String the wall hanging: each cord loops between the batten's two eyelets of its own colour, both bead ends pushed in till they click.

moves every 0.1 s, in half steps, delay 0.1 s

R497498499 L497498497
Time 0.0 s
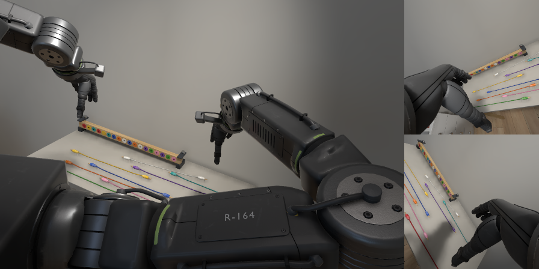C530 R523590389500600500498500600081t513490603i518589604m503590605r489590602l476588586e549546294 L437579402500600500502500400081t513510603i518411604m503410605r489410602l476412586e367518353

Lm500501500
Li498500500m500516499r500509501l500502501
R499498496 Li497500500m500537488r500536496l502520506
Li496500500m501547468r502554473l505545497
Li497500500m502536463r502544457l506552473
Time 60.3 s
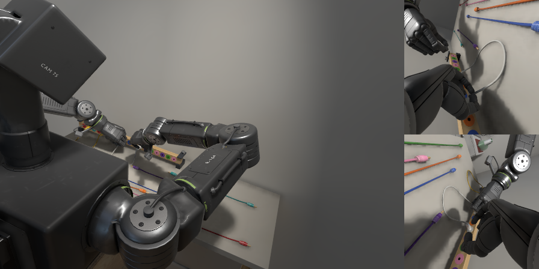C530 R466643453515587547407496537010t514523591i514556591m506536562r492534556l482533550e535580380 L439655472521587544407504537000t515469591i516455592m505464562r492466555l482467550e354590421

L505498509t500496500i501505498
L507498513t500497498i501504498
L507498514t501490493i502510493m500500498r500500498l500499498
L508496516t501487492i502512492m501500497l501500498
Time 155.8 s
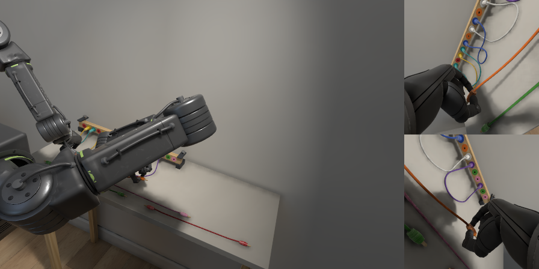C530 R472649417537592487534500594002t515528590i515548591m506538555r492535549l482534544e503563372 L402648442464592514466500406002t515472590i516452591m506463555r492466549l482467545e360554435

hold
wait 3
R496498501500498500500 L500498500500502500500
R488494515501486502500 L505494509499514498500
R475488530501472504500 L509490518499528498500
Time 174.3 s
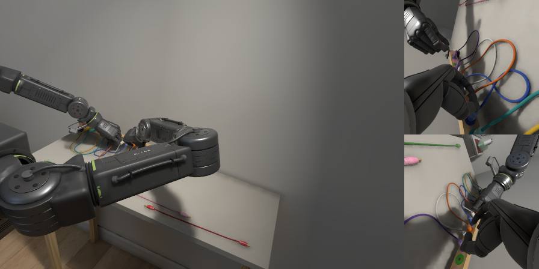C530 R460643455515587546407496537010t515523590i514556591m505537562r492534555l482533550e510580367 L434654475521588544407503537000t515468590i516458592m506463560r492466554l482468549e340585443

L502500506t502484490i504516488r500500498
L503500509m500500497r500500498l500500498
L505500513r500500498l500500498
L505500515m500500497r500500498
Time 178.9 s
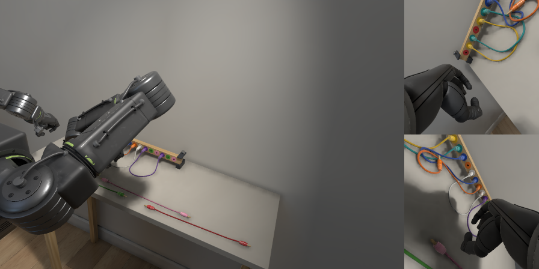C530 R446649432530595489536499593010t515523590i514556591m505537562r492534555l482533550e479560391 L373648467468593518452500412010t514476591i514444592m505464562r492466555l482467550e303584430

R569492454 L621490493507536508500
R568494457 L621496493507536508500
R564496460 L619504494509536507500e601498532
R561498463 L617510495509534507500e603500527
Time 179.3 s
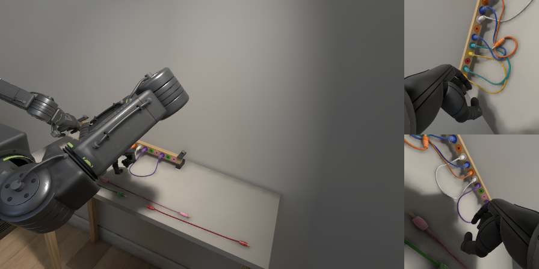C530 R458648425530595489536499593010t515523590i514556591m505537562r492534555l482533550e487556384 L393647467467590528435499424010t514476591i514444592m505464562r492466555l482467550e319583439

R554498468498502501500e548504455 L609516495509532507500
R548498473e545506459 L600520494508530506500
R541500477 L582520497508526504500
R529500481 L563516497505520502500
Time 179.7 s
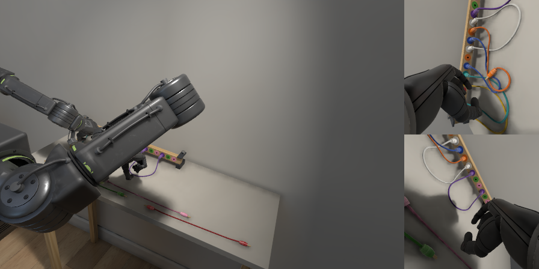C530 R467648420530595488537500593010t515523590i514556591m505537562r492534555l482533550e496556376 L412649467469587538422499438010t514476591i514444592m505464562r492466555l482467550e336583443

R517500488 L537508497504512501500
hold
R501498497 L504500499
hold
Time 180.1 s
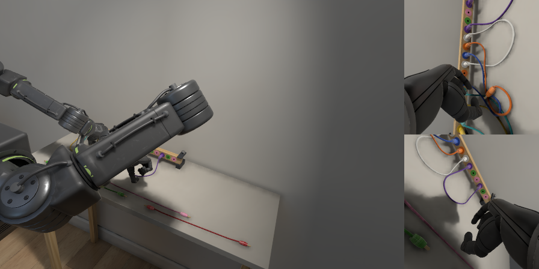C530 R471648418530595488537500593010t515523590i514556591m505537562r492534555l482533550e499556372 L420651467471585543417500445010t514476591i514444592m505464562r492466555l482467550e343585443

hold
hold
L500518494
L502536489
L502550489
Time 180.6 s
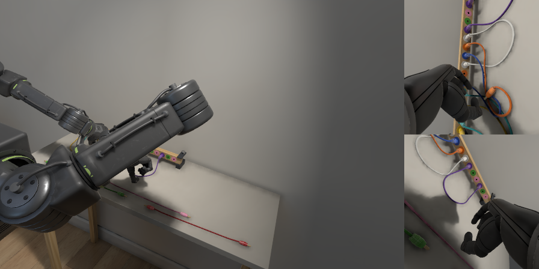C530 R472648418530595488537500593010t515523590i514556591m505537562r492534555l482533550e499556372 L420652467471586543417500445010t514476591i514444592m505464562r492466555l482467550e343586443

L503550490t500498500i500503500
L502542493499502498500t501496500i501505500
L501530496i501505500
L499516496t500497500i501505500
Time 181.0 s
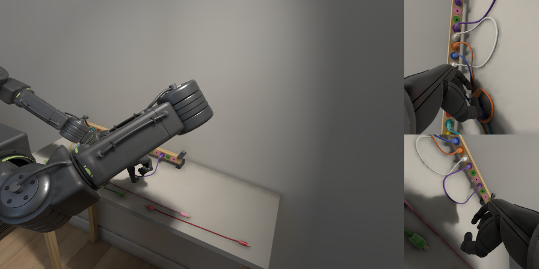C530 R472648418530595488537500593010t515523590i514556591m505537562r492534555l482533550e499556372 L421660465472586543416500445007t514475591i515446592m505464562r492466555l482467550e345591443

L497508499500500500500i501505500
Lt500498500i500505500
Li500505500
Lt500500499i500502499
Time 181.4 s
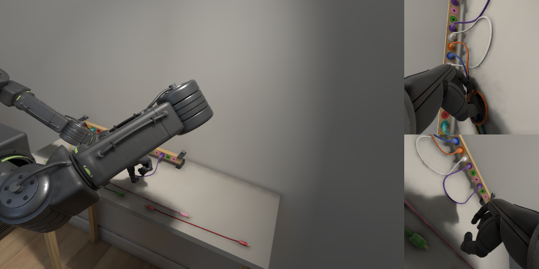C530 R472648418530595488537500593010t515523590i514556591m505537562r492534555l482533550e499556372 L421662465472586543416500445002t514472591i516451592m505464562r492466555l482467550e345592443

Lt501497497i501504497m500500498r500500498l501500498
Lt501494496i501506496m500500497
L497500497r500500497e504492501
L499486496500502500500t501493498i501507498m500500497l500500498
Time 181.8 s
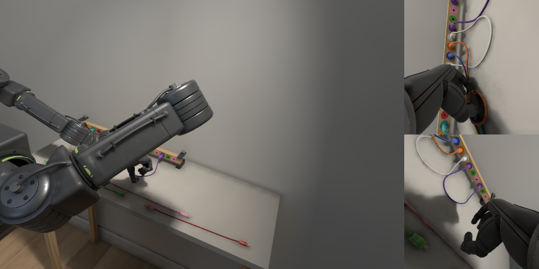C530 R472648418530595488537501593010t515523590i514556591m505537562r492534555l482533550e499556372 L421662465472586543416500445001t515472589i516452590m505464561r492466554l482467548e345593443

L500472494498506501500r500500498
L500462494497516499500t500495498i501506498m500500497r500500498l500500498
L502460493495526498500t500497499i501503498r500500498l501499498
L503464490494534496500t500498499m500500497r500500498
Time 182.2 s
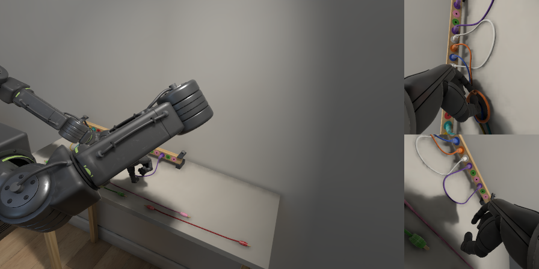C530 R472648418530595488537501593010t515523590i514556591m505537562r492534555l482533550e499556372 L421659465474586543414500448001t515472590i515453592m505464557r492466552l482467546e344589443

L503468490492538496500m500499498r500499498l500499499
L503472490492540496500
L504472492492538496500
L502476493495534498500
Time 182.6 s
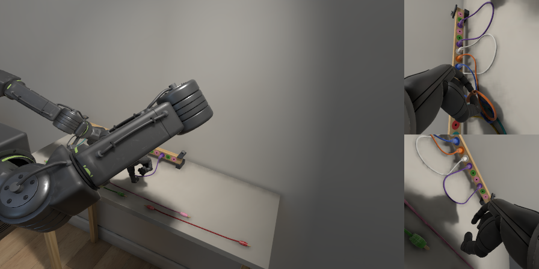C530 R472648418530595488537500593010t515523590i514556591m505537562r492534555l482533550e499556372 L422654464484588544405500467002t515472590i516453591m505463555r492466549l482465545e338585443

L502480495495528498500e482472496
L501488496496518499500
L501492497497510499500
hold
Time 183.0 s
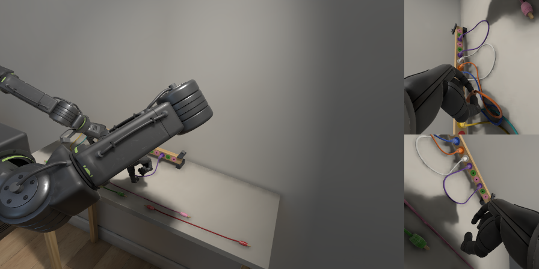C530 R471648418530595488537500593010t515523590i514556591m505537562r492534555l482533550e499556372 L423650463493590544401500484002t515472590i516453591m505463555r492465549l482465545e334581442

hold
hold
hold
hold
L507504508492512501500
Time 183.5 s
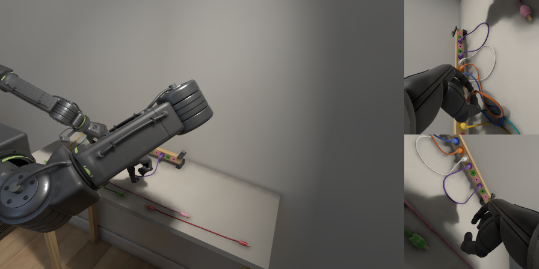C530 R472648418530595488537500593010t515523590i514556591m505537562r492534555l482533550e499556372 L423650463494590543401500486002t515472590i516453591m505463555r492465549l482465545e334580442

L515506518485526501500
L523504528478538499500
L529500534478542499500t501497499m500500501r500499500e539478501
L533498539478542497500t500496498i500504498e525532506
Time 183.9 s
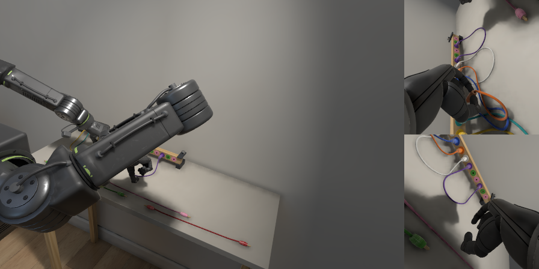C530 R471648418530595488537500593010t515523590i514556591m505537562r492534555l482533550e499556372 L426652466499594535400498501002t515472590i516453591m505463555r492465549l482465545e336577442

L533502539478544499500t501495498m500500499r500499499l500500499e525582510
L529508534477546500500t501494498i501505497
L522510526478542499500i501506497m500500498r499499498
L514508516483532500500t500493497i501507496l500499499
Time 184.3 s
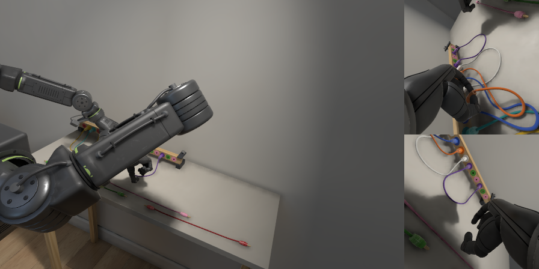C530 R472648418530595488537500593010t515523590i514556591m505537562r492534555l482533550e499556372 L432652472505597522403499526002t515472590i516453591m505463554r492464548l482465544e341585443

L509506507491520499500
Li501508496
hold
Lt501496499i501505498
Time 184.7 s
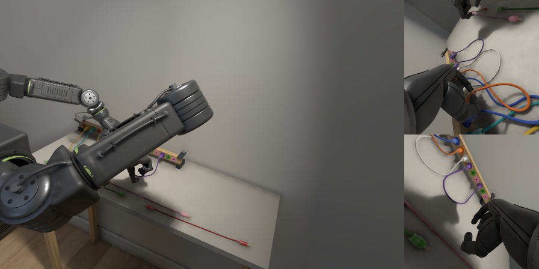C530 R472648418530595488537500593010t515523590i514556591m505537562r492534555l482533550e499556372 L433654474508598516407502537001t515472590i515453591m505463553r491464547l482464543e346593443

Lt501497499i501504498l500501500
Lm500500501r500501501l501501501
Lt500497499m500500502
L500498500496500501500r500501502
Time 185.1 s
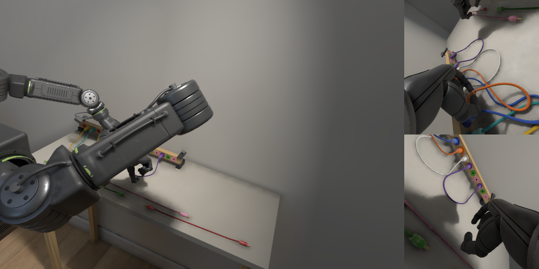C530 R472648418530595488537500593010t515523590i514556591m505537562r492534555l482533550e499556372 L433654474508598516407502537002t515472590i516453592m505463553r491464548l482465543e346593443

L503498501492504503500
L503498503492504503500
L504498505
L502500506
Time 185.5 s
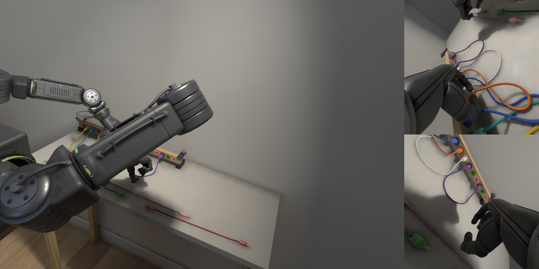C530 R472648418530595488537500593010t515523590i514556591m505537562r492534555l482533550e499556372 L434654474507599512408502538002t515472590i516453592m505463555r491465549l482466544e348594443

L502498506
L502498506
L501498502500500500500
hold
